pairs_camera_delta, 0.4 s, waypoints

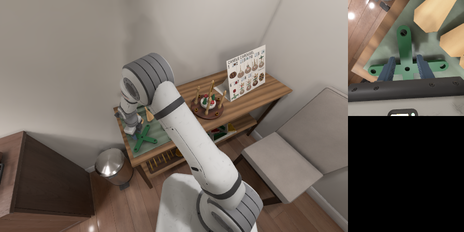R -221 109 833, -1 61 79, 30 -75 59, 44. Camera 776, 0 -61 -79

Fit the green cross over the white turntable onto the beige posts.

position x=+0 y=+3 z=+4 rotation rx=+0.0 ry=+0.3 rz=-0.2
